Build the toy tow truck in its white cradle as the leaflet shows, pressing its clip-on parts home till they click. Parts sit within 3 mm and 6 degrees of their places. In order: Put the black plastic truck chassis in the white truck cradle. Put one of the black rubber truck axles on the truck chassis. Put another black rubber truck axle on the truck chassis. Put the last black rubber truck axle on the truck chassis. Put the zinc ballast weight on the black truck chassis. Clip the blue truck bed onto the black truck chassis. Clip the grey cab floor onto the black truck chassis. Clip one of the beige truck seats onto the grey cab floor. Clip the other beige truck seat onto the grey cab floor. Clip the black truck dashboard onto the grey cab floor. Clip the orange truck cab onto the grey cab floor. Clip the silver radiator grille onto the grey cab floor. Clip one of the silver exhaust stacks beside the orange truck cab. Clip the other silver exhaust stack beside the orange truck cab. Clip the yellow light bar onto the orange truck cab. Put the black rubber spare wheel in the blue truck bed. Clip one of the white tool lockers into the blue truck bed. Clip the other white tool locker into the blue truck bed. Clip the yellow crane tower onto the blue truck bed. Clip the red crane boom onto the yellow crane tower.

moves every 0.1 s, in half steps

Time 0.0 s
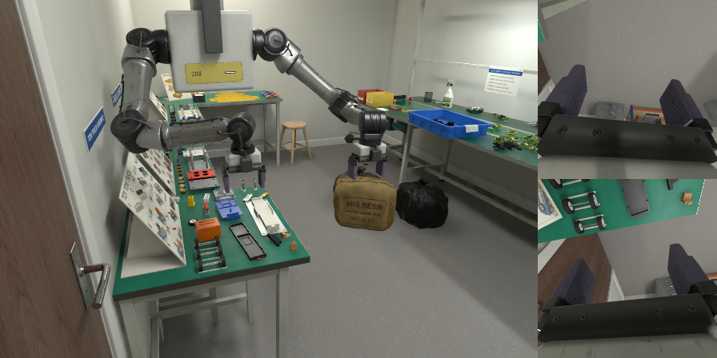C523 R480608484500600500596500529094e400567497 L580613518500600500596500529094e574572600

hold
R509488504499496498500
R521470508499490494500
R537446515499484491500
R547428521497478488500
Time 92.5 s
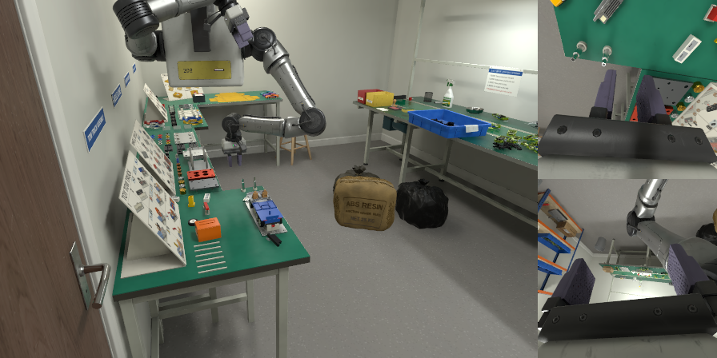C523 R479510578543589486480525595094e403490529 L461633596499600500404500471029e541583581

hold
hold
hold
hold
L505500488500482500540
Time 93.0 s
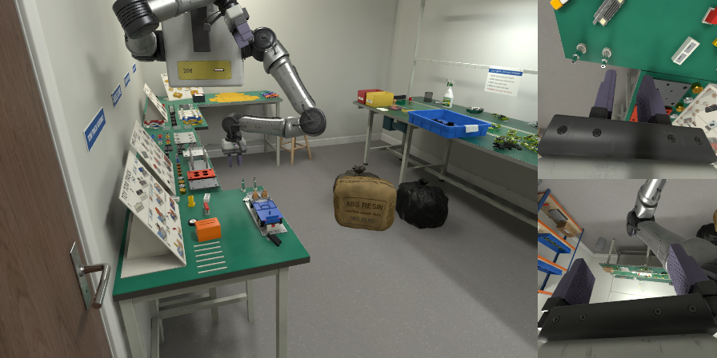C523 R479510578543589486480525595094e403490528 L461633595499600500405500470029e542583580

L512502477500462500540
L519504461503440501540
L522504452503424501540
L525504444503412501540
L525504441504408500537
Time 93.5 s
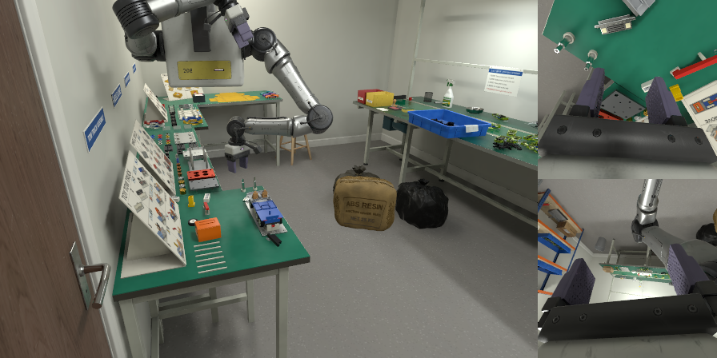C523 R479510578543589486480525595094e403490529 L466633584498600502441501419058e548582587

L526506438503406498500
L526506438503406498500
L527506440503406498500
L527506440503406498500
L527506440503404498500
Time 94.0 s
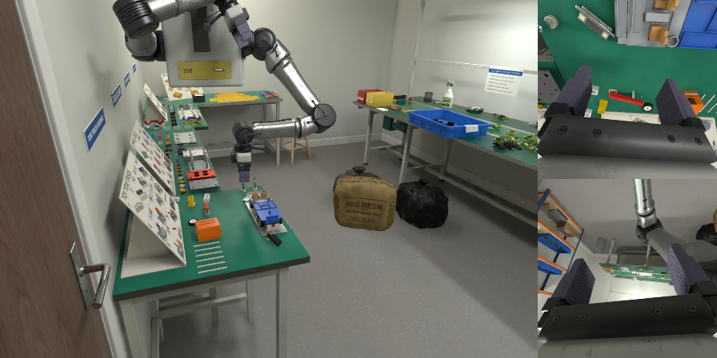C523 R479510578543589486480525595094e403490529 L472635569498600504515505401082e550582593

L525508441503406498500
L525508441505406497500
L524508439505406497500
L525508441504406495500
L527508440506406494500
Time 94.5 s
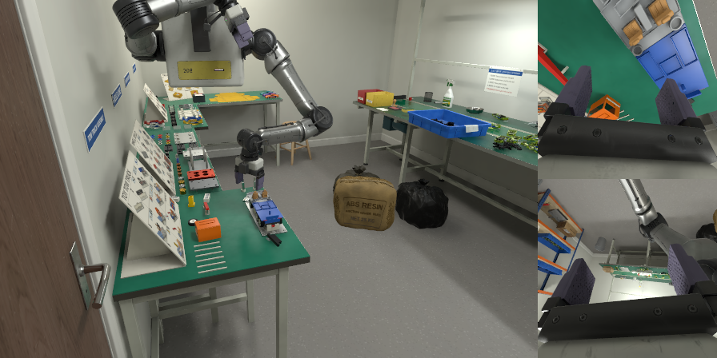C523 R479510578543589486480525595094e403490529 L480637552496600506589506455082e547586597

L527510440507408496500e478516499
L526510438504406495500
L527510440506406494500
L524510442506408494500
L524512439506406494500
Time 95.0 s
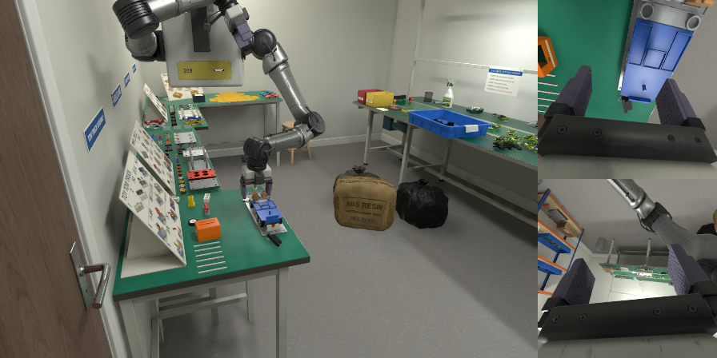C523 R479510578543589486480525595094e403490529 L486640535494600508592502538082e540591597

L527514440508406493500
L527514440508406493500
L526514438507406491500
L524516439507406491500
L525520441508408490500e455506467
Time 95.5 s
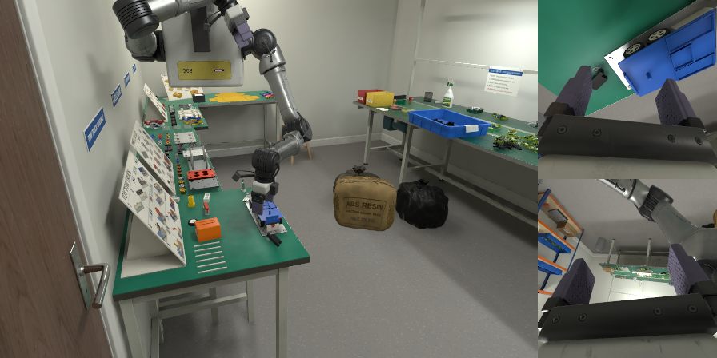C523 R479510578543589486480525595094e403490529 L492643521493599510539493592082e527596592

L527522440508408490500
L528524437508408490500
L523532440507410491500
L521540446507416491500
L516542460505440492500
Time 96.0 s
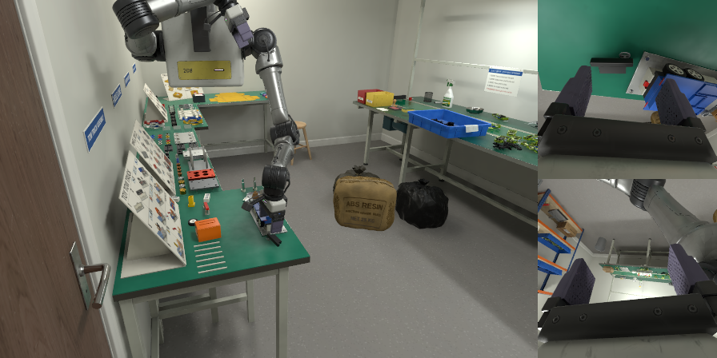C523 R479510578543589486480525595094e403490529 L499653505491599512453485587082e514596581

L511538475503464493500
L506524490501484497500
hold
hold
hold
hold
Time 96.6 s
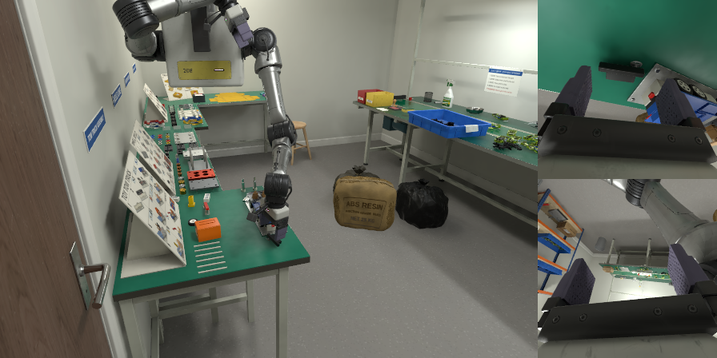C523 R479510578543589486480525595094e403490529 L500657503491599512444485581082e511594577

hold
L501500497
hold
hold
hold
L500514500501498497500
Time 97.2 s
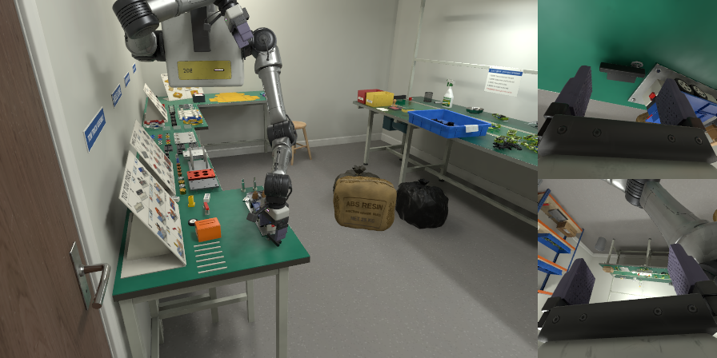C523 R479510578543589486480525595094e403490529 L500657502492599512444485581082e511594576

L500530500501498495500
L499542503502500496500
L501542502
L503532501
L500518500500500500460
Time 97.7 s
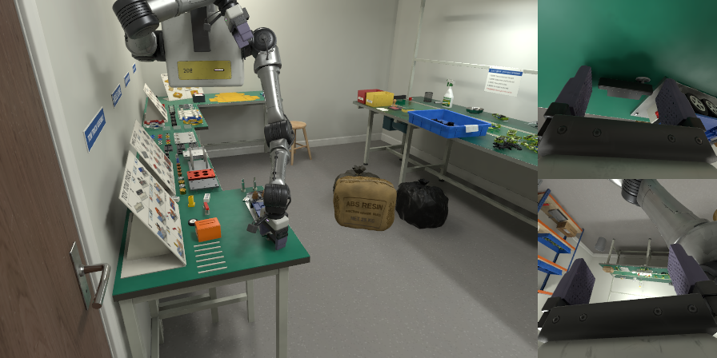C523 R479510578543589486480525595094e403490529 L501666503494599513443485581082e508593573

L499508498500500500460
L499502498500500500460
hold
L500500500500500500460
L500500500500500500460
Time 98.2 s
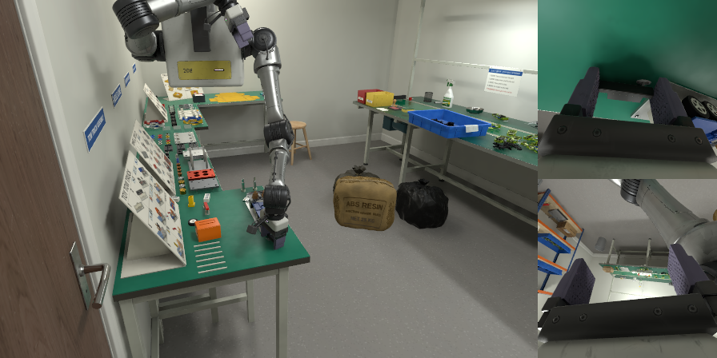C523 R479510578543589486480525595094e403490529 L500667502494599513443485581065e507593573

L500498500500500500490
L500494500500500500490
L500486500500500500490
L501466502497504499500
L500446504496510500500e526510529
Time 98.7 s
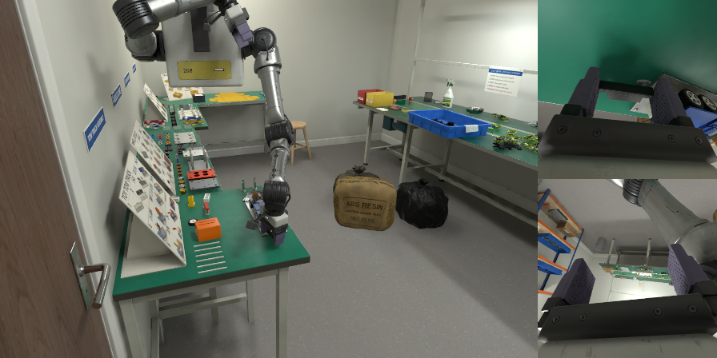C523 R479510578543589486480525595094e403490529 L500662502494599512445487582065e509593575

L498424515488532500500e544514546
L496412525481558500500
L493418539477578497500
L492434542475586494500
L491448543475590489500
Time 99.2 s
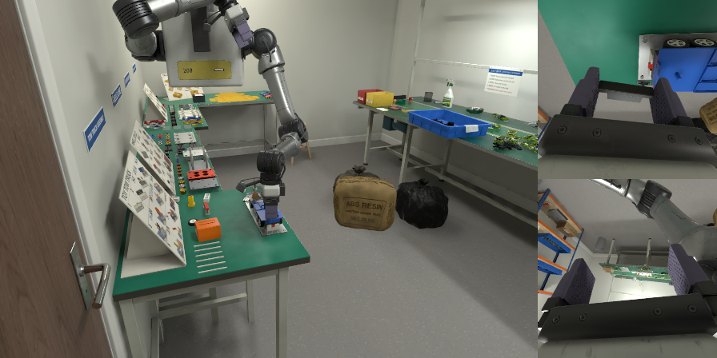C523 R479510578544589486480525595094e403490528 L499642510500600495501505600065e523596589

L491458540476590484500e576484546
L491464540476592479500e576476538
L492470542478590476500e573472533
L491474543480588470500e567468527
L491478543481586467500
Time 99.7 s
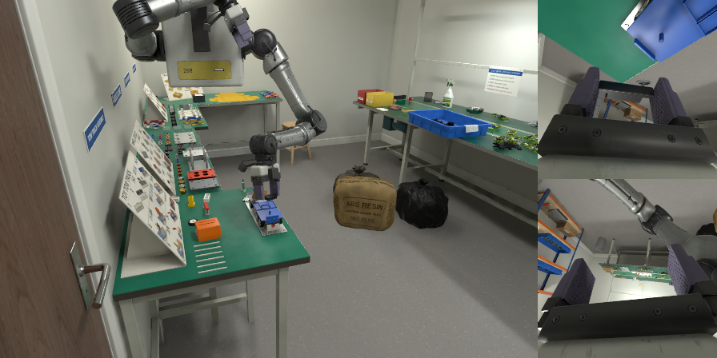C523 R479510578544589486480525595094e403490529 L496633521508595471575514565065e542590599

L491480540483586464500
L491482540484584461500
L491484540485582455500
L491486540488578452500
L490488541487576447500
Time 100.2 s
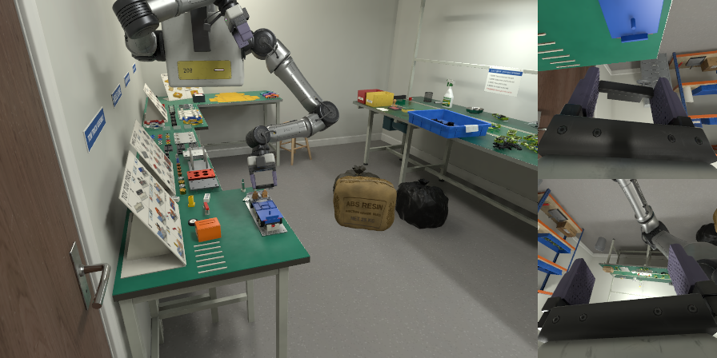C523 R479510578543589486480525595094e403490528 L494629532514585450598481495065e554582602

L490490541488574444500e525476495
L492492542490572441500
L491492540491568438500
L490494541491566433500
L491498543491564431500
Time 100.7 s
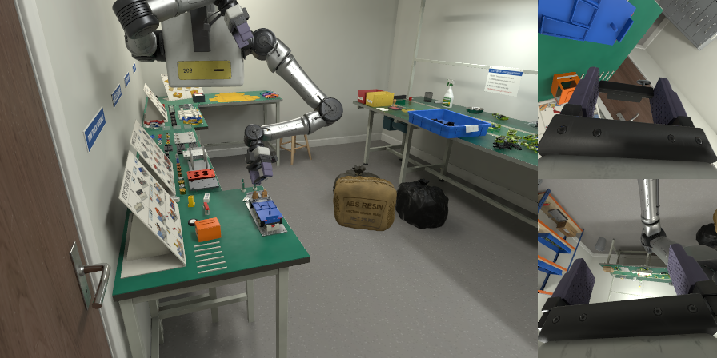C523 R479510578543589486480525595094e403490529 L492627543520569431552433448065e558578601

L492500542494560427500
L491502543494556424500e492504486
L488504542495552421500
L490506541496548419500
L491510543498544418500
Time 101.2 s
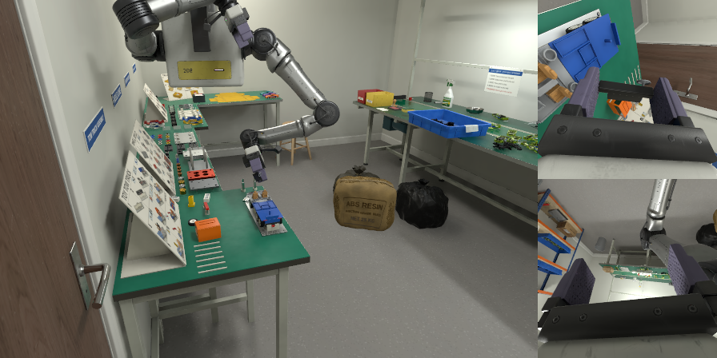C523 R479510578543589486480525595094e403490529 L489628555525549416469422445065e556579598

L491512543498540415500e474520488
L491516543500536414500e471526506
L491522543499532412500e472536542
L489536548500528409500e469542572
L490546546501524411500e465542581
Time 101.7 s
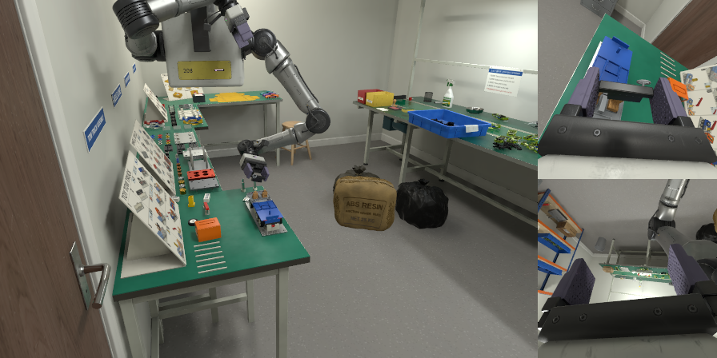C523 R479510578543589486480525595094e403490529 L487634566529526408410473465065e549587605

L492554533501516432500e464534565
L496556521501510458500
L498544508499504479500
L499526503500502493500
L500510500
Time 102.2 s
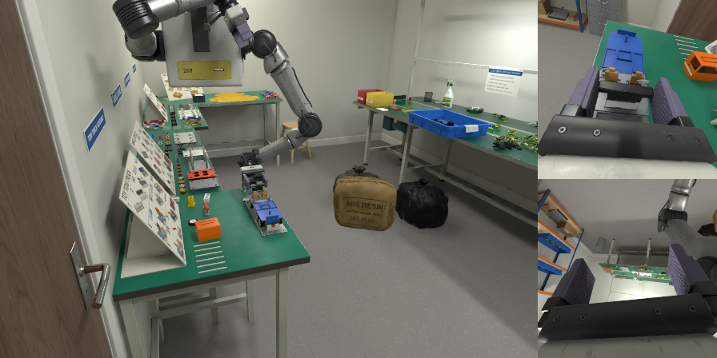C523 R479510578543589486480525595094e403490529 L486645570529517406404500471065e542593614

hold
hold
hold
L502510499503500501500
L502518499
L500520500503500501500
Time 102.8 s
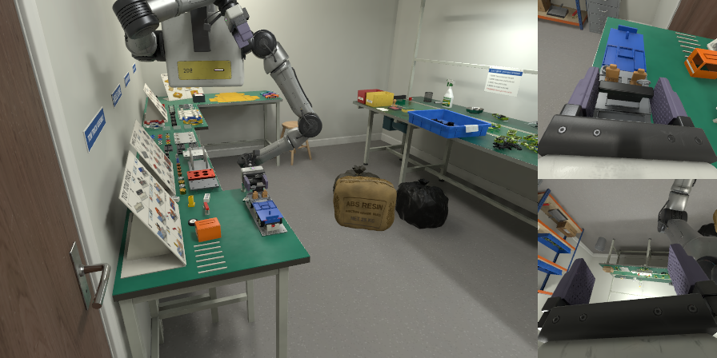C523 R479510578543589486480525595094e403490529 L486647570528519406404500471065e542593614

L500518500
L500516500
L500514500
L499510498
L499510498
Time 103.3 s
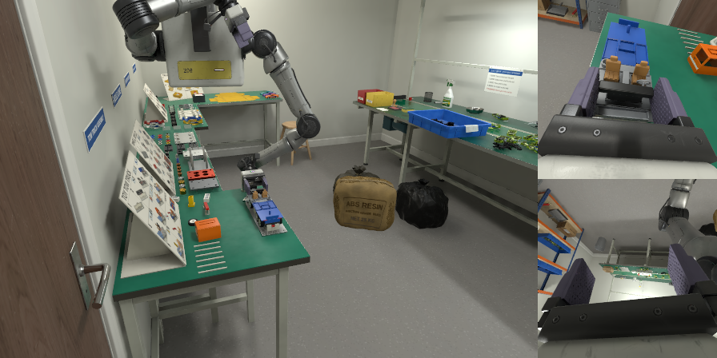C523 R479510578543589486480525595094e403490529 L486650570529519406404500471065e540594614

hold
hold
L499504498
L500502500500500500510
L500500500
hold
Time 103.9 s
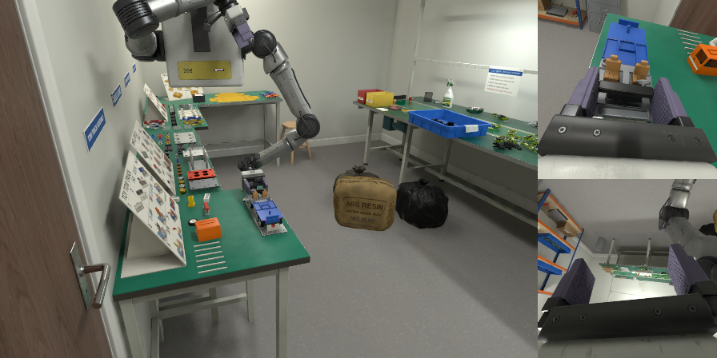C523 R479510578543589486480525595094e403490529 L486650570529518406404499471065e540594614

hold
hold
hold
hold
L500494500
L500484500
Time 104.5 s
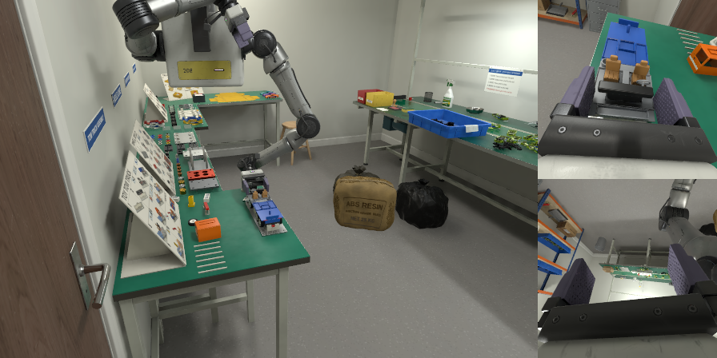C523 R479510578543589486480525595094e403490529 L486649570528518406404499471075e540594614

L500466500
L498452497503500501519
L485448474515498505500
L468452449529498510500e512490465
L451466429542498517500e498496450
